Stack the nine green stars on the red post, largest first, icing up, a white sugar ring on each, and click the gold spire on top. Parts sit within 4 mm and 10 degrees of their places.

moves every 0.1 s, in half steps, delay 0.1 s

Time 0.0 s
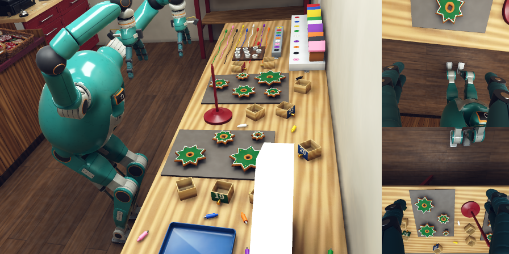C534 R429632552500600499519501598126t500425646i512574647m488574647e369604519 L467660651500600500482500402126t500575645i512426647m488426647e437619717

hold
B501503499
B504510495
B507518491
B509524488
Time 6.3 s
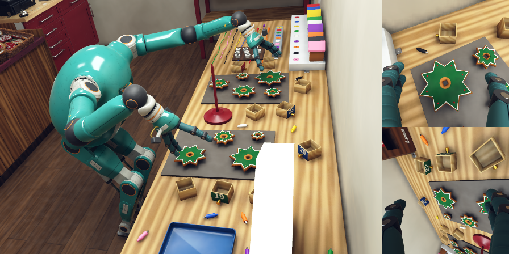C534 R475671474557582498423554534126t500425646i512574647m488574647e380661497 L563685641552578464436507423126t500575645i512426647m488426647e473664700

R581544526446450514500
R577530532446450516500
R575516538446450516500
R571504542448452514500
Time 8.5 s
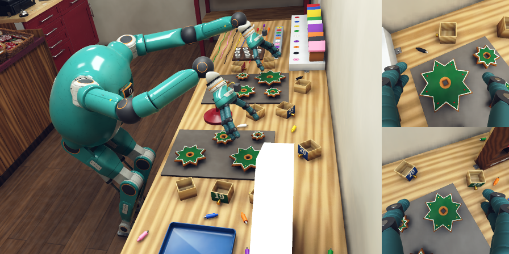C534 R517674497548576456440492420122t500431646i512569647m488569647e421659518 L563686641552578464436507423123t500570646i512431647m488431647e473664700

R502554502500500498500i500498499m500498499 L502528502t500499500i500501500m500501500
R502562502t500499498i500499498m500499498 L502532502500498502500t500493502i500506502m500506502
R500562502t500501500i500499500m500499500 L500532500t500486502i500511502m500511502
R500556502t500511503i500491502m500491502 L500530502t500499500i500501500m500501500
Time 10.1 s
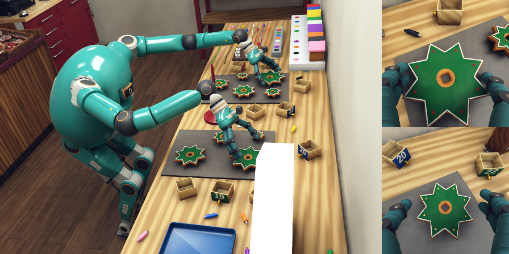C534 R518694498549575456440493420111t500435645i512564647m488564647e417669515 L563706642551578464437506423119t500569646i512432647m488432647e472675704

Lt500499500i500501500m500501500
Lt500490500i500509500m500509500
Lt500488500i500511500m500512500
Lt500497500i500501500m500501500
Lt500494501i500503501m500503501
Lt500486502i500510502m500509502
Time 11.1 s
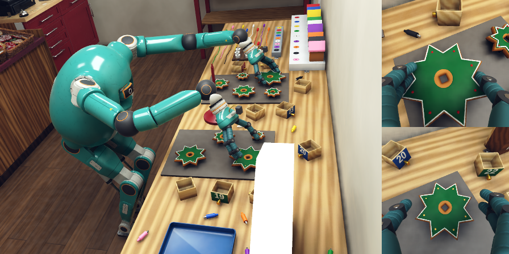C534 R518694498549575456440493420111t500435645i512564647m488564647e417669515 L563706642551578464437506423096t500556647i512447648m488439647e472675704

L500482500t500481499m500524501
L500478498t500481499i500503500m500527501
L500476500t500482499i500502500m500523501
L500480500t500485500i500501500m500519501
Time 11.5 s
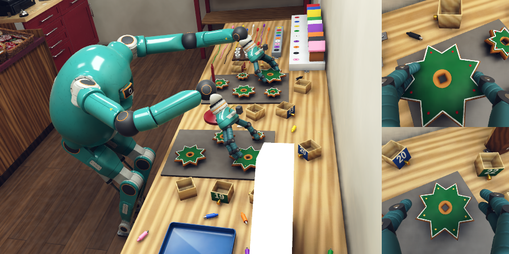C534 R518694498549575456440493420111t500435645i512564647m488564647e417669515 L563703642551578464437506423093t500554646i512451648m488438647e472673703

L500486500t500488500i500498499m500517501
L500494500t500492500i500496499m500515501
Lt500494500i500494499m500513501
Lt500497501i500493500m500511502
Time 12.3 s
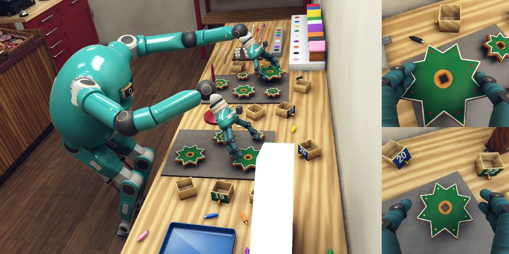C534 R518694498549575456440493420111t500435645i512564647m488564647e417669515 L563700642551578464437506423099t500558646i512443647m488439646e473672703

L484466487t500479500i500513500m500521501
L477448479t500479500m500521501
L469432471500502500500t500478500i500507500m500524501
L463420465t500483500i500499500m500519501
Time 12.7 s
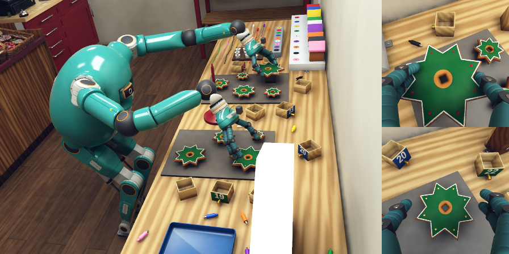C534 R518694498549575456440493420111t500435645i512564647m488564647e417669515 L560693639552578464437506423093t500555646i512452647m488439646e473669703

L461416463498502498500t500489500i500494500m500515501
L461414461t500492500i500492499m500513501
L461414463498502500500t500496500i500491499m500512501
L461412463t500498500m500510501
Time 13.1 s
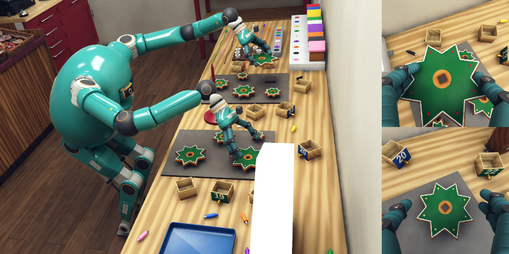C534 R518694498549575456440493420111t500435645i512564647m488564647e417669515 L552675631552577463436506424094t500555646i512449647m488438646e473660701

L461418463t500499500m500508501
L457420459498502500500m500507501e497460466
L453432455e495472468
L446444450498502498500t500494501i500502501m500511502e495472472
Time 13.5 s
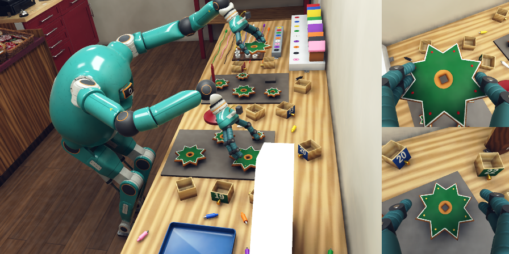C534 R518694498549575456440493420111t500435645i512564647m488564647e417670515 L543656623551577461435505424099t500558645i512443646m488439646e472650695

L438458442t500491501i500507501m500513502e495478472
L432472436500502500500t500488501i500509501m500514502
L430482434500502500500t500485501i500508501m500515502
L430484434498502500500i500504501m500516502
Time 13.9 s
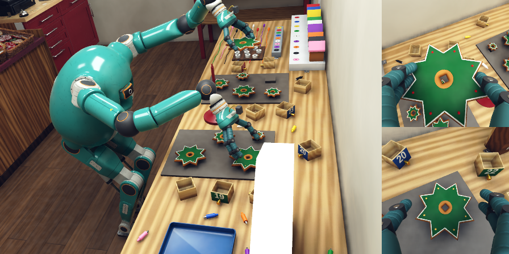C534 R518694498549575456440493420111t500435645i512564647m488564647e418670515 L529647610551576460434505425096t500557645i512448647m488440646e471645688

L434488438t500488501i500499500m500514502
L438488442t500490501i500498500m500513502
L442492446t500492500i500497499m500512501
L446492450500502500500t500494500m500512501
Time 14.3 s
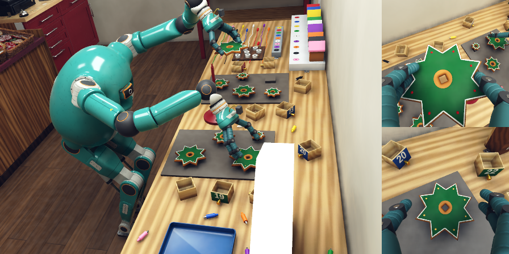C534 R518694498549575456440493420111t500435645i512564647m488564647e418670515 L514644597551575459434505425095t500556646i512450647m488439646e470642680

L448496452t500495500i500497499m500511501
L449496454t500496501i500497500m500510502
L453498455t500497501i500496500m500508501
L461502461t500497500m500507501
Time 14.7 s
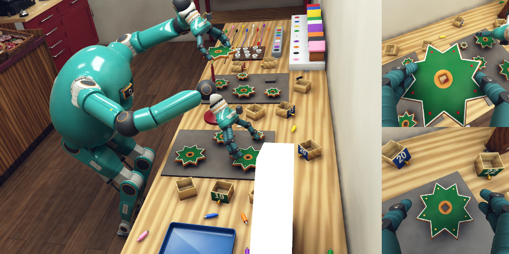C534 R518694498549575456440493420111t500435645i512564647m488564647e418670515 L503643586551576459433505426097t500557645i512447647m488439646e467640672

L471508473t500495500i500499500m500509501
L482512485t500491501i500505501m500511502
L492512492t500486501i500508501m500514501
L498512498t500485501i500509501m500515502
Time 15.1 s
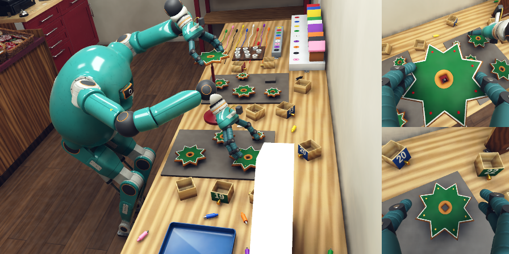C534 R518694498549575456440493420111t500435645i512564647m488564647e418670515 L496644579551575459433505426098t500558645i512445647m488440646e466639667

Li500505500m500517501
Li500501500m500515501
Lt500489501i500499500m500514502
L500500500t500491501i500497500m500512502
Lt500495500i500495499m500510501
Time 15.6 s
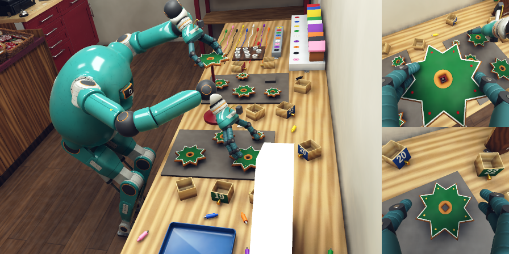C534 R518694498549575456440493420111t500435645i512564647m488564647e418670515 L495645579551575459433505426094t500556646i512450647m488439646e466640667

Lt500497500i500494499m500509501
L502502500t500498500m500508501
L504508500502498500500i500498500
L504512498t500496501i500501501m500508501
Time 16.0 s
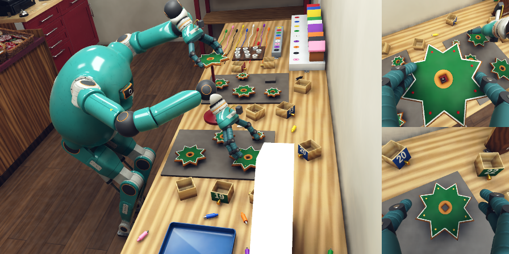C534 R518694498549575456440493420111t500435645i512564647m488564647e418670515 L496646579551575458433504426098t500557645i512445647m488440646e466640667

L502514498502500500500t500493501i500504501m500511502
L502516500t500489501i500506501m500513502
L500512500t500485500i500508500m500516501
L500508500t500483500i500507500m500517501
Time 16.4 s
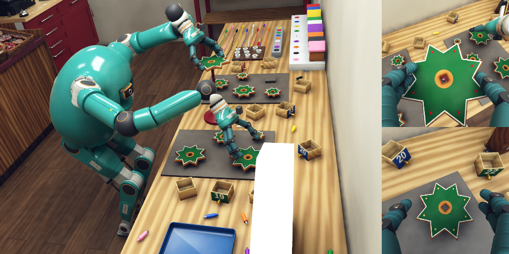C534 R518694498549575456440493420111t500435645i512564647m488564647e417670515 L496649579551576460433506426097t500558646i512447647m488440647e467642667

Li500504500m500518501
L500502500t500488501i500499500m500515501
Lt500492501i500496500m500512502
Lt500495501i500494500m500511502
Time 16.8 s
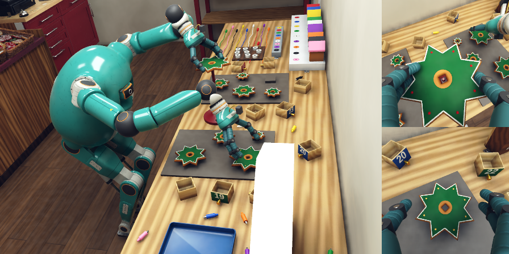C534 R518694498549575456440493420111t500435645i512564647m488564647e418670515 L496650579551576460433506426093t500556646i512451647m488439646e467642667

Lt500498500i500493499m500508501
L500500500500498500500t500498500
L500500500500492500500t500497500i500499500
L500502500502492500500t500494501i500502501m500510501
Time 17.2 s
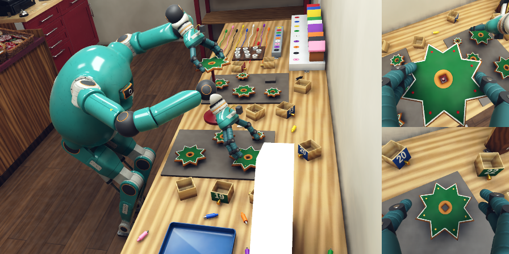C534 R518694498549575456440493420111t500435645i512564647m488564647e418670515 L496650579551576460434506425098t500557645i512445647m488440646e467642667

L498506498502494500500t500493501i500504501m500510501
L498508500t500490501i500505500m500512501
L500508500t500487500i500506500m500514501
L500508500t500486500m500515501
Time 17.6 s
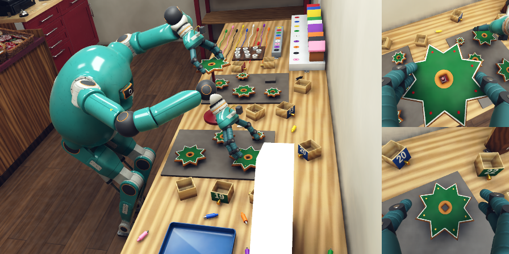C534 R518694498549575456440493420111t500435645i512564647m488564647e418670515 L496651578553576463437506422097t500558646i512447647m488440646e467642666

L500506500t500488501i500502501m500513502
Lt500492501i500498500m500511502
Lt500495501i500496500m500510502
L500500500t500497500i500495499m500509501
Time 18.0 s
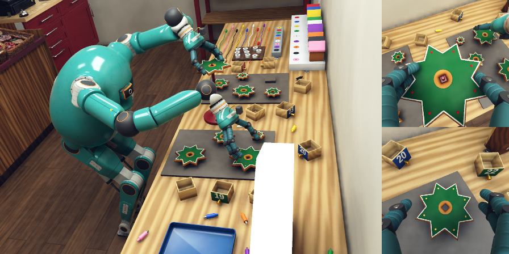C534 R518694498549575456440493420111t500435645i512564647m488564647e418670515 L496653578553576463437506422095t500556646i512450647m488439646e467643666

hold
Lt500495501i500499500m500509501
L498506500i500502500m500509501
L498514500498500498500t500494501
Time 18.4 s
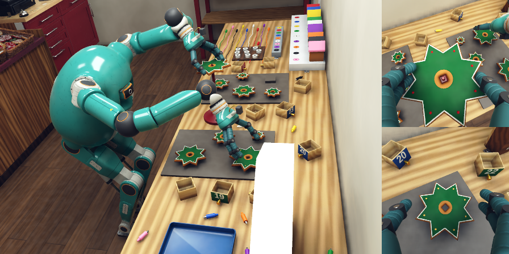C534 R518694498549575456440493420111t500435645i512564647m488564647e418670515 L496653579553576463437506422098t500557645i512445647m488440646e467643666

L500530500496500496500t500492500i500504500m500512501e510528508
L500546500494500494500t500490501i500504501m500514502
L500558500494500492500
L498560500494500492500t500492501i500501501m500512502
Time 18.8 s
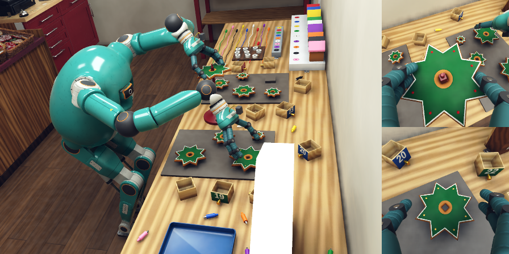C534 R518694498549575456440493420111t500435645i512564647m488564647e418670515 L496659578555574461438506422096t500557646i512448647m488440646e469649668

L498564500496500494500i500499500m500511501
L500566500496500496500t500493500
L500570500
L500570500
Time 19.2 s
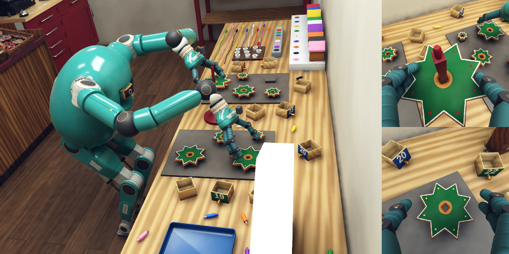C534 R518694498549575456440493420111t500435645i512564647m488564647e418670515 L496673579559570459438506422095t500556646i512449647m488439646e471658672

L500570500t500494501
L500570500i500499500m500510502
L500570500t500495501i500498500
L500566498t500495500m500509501
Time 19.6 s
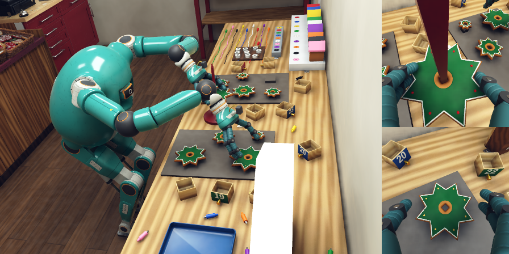C534 R518694498549575456440493420111t500435645i512564647m488564647e418670515 L496689579559569458438506422096t500557646i512448647m488439646e472667674

L500554498t500494500i500501500m500510501
L500542500t500491500i500504500m500514501
L500526500t500490501m500515502
L500514500m500513502
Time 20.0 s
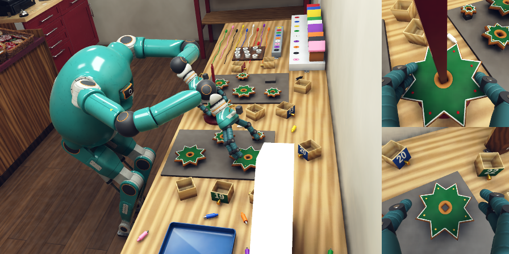C534 R518694498549575456440493420111t500435645i512564647m488564647e418670515 L496701579559569458438506422096t500557645i512448647m488440646e472674676

L500506500t500492501i500501500m500512502
Lt500494501i500498500m500510502
Lt500496500i500497500m500510501
Lm500509501
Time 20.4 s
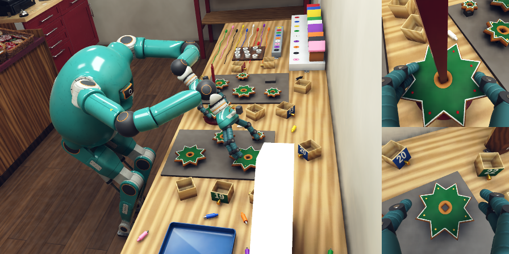C534 R518694498549575456440493420111t500435645i512564647m488564647e418670515 L496703579559570458438506422096t500556646i512448647m488439646e472675676

Lt500497500m500508501
L500502498t500498501i500499500m500504501
Lt500499500i500501500m500499500
Lt500501500i500499500m500498500
Lt500503500i500498500m500497500
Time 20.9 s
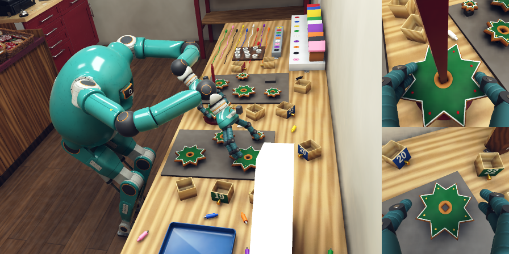C534 R518694498549575456440493420111t500435645i512564647m488564647e418670515 L496703579559569458438506422097t500557646i512447647m488438646e472675676

Lt500504500i500496500m500497500
Lt500509500i500488500m500492500
L500496502m500496500
L498492502i500492499m500500501
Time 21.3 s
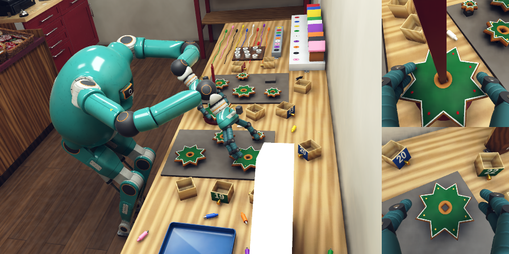C534 R518694498549575456440493420111t500435645i512564647m488564647e418670515 L496704578559569458438506422108t500562646i512442648m488433646e472675676

L492486506
L484482510m500503500
L475478519
L463476525
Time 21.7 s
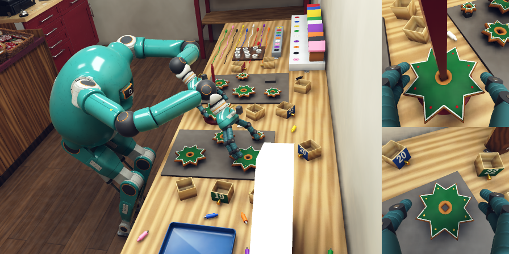C534 R518694498549575456440493420111t500435645i512564647m488564647e418670515 L494701580559569458438506422117t500567645i512434647m488433647e472674676

L457474529
L457472531e500494510
L463474525
L475482517
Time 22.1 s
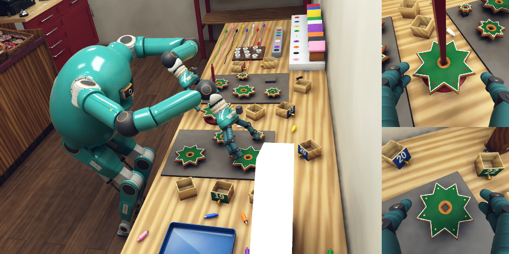C534 R518694498549575456440493420111t500435645i512564647m488564647e417670515 L485695586559569458438506422116t500567645i512434647m488434646e473672680

L486490508
hold
hold
hold
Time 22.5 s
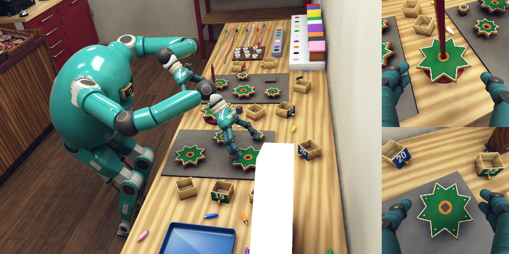C534 R518694498549575456440493420111t500435645i512564647m488564647e417670515 L481692589559569458438506422116t500567645i512434647m488434646e473671680

hold
L506500510500498498500t500495500i500505500m500506500
L513500524t500488500i500512500m500513500
L523500545t500489500i500512500m500513500
L532500565502498498500t500492500i500512500m500512500
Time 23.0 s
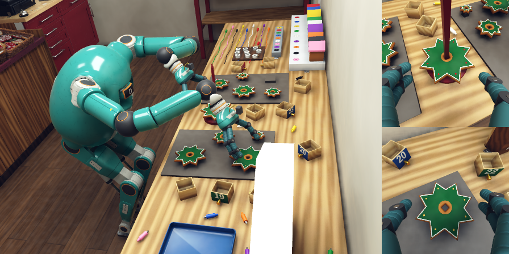C534 R518694498549575456440493420111t500435645i512564647m488564647e417670515 L483692591560569459439506421105t500562646i512439647m488440646e473671683

L541502581502496498500t500495500i500512500m500513500
L547502591502494498500t500495500i500512500m500513500
L549502595502494498500t500494500i500512500m500512500
L549502595502496498500t500492500i500512500m500512500
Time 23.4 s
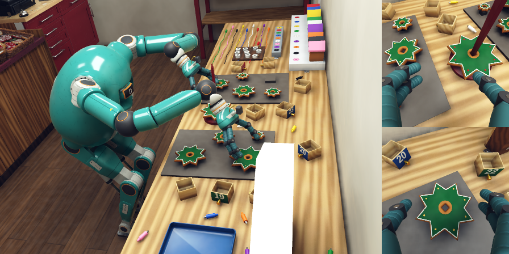C534 R518694498549575456440493420111t500435645i512564647m488564647e417670515 L492692608562569461441508420081t500553646i512455647m488456646e473671701

L549502595504496498500t500491500i500512500m500512500
L549500595504494496500t500490500i500511500m500505500
L547502595t500491500i500505500m500505500
L549502595502496498500t500489500i500504500m500503500
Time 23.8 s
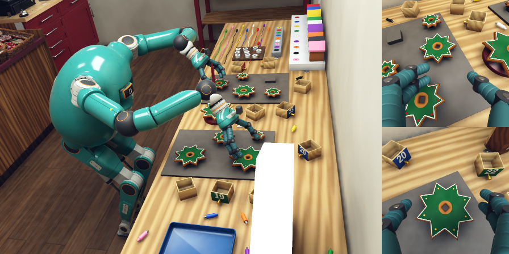C534 R518694498549575456440493420111t500435645i512564647m488564647e417670515 L503693629564568465444511418058t500543646i512468647m488469646e467670722

L549502595502494498500i500501500m500501500
L549502595502494498500t500496499i500506499m500505499e450474572
L549502595502496498500t500497500i500501500m500501500
L549500595504496498500t500495499i500503499m500503499
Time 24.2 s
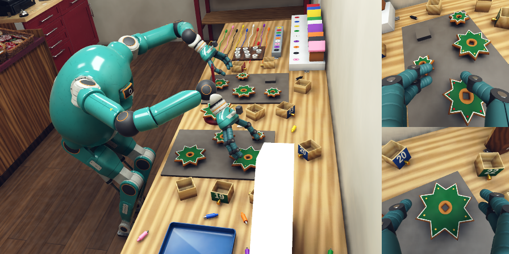C534 R518694498549575456440493420111t500435645i512564647m488564647e417670515 L513693650567567468447513416044t500533645i512472647m488471646e457666740

L549500595504494496500t500488497i500507498m500507498
L547502595502494496500t500498500i500501500m500501500
L549502597502496498500i500497501m500498501
L549500595502496498500
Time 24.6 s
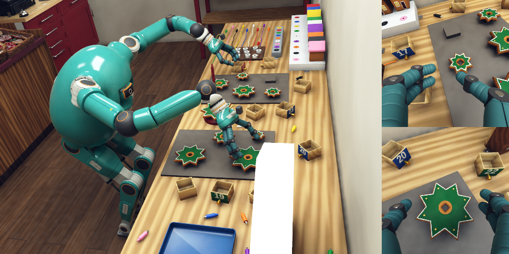C534 R518694498549575456440493420111t500435645i512564647m488564647e417670515 L524693671569566472450515415031t500525644i512477645m488476645e446661752

L547502593502494498500
L549502595502494498500
L549502595504496498500i500499500
L549502597504496498500m500499500
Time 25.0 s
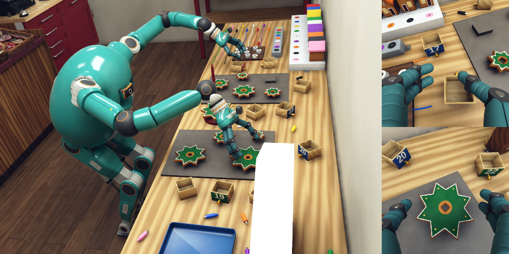C534 R518694498549575456440493420111t500435645i512564647m488564647e417670515 L535693692571566475454517413039t500529645i512473647m488473646e439657757

L547502595502494498500
L547502593502494496500e496496502
L547504593502496496500e500500500
L545506589502496498500e508506496
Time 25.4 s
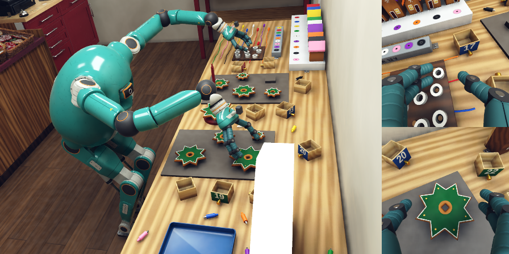C534 R518694498549575456440493420111t500435645i512564647m488564647e417669515 L546694713573565479457520412040t500529645i512472647m488472646e436656758

L543512581502496500500e512518494
R500500500 L538516573e516522492
L532522563502498500500
L526520551
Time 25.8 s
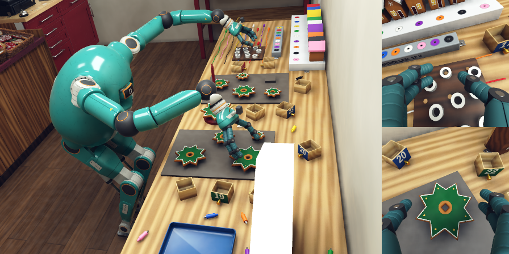C534 R518694498549575456440493420111t500435645i512564647m488564647e417669515 L556696732574565481459521411040t500529645i512472647m488472646e439659757

L517514533
L511508520
L504504510
hold
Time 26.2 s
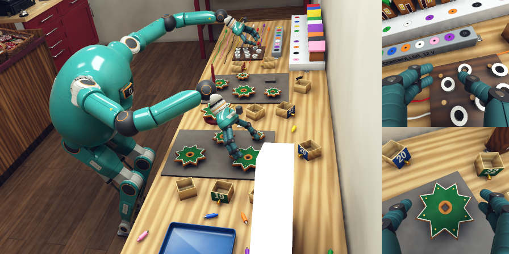C534 R518694498549575456440493420111t500435645i512564647m488564647e417669515 L560699740574565482460521411040t500529645i512472647m488472646e442663755

hold
hold
L500506498
L498512498
L498520498500502498500
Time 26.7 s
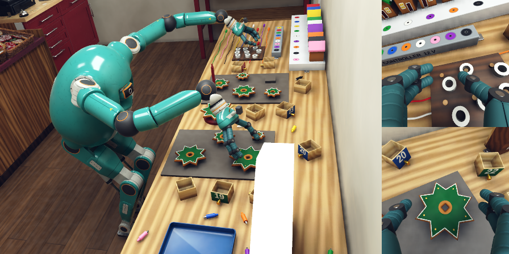C534 R518694498549575456440493420111t500435645i512564647m488564647e417669515 L560700740574565482460522411040t500529645i512472647m488472646e442663755

L498524498
L498526496
L498526498
L500520500
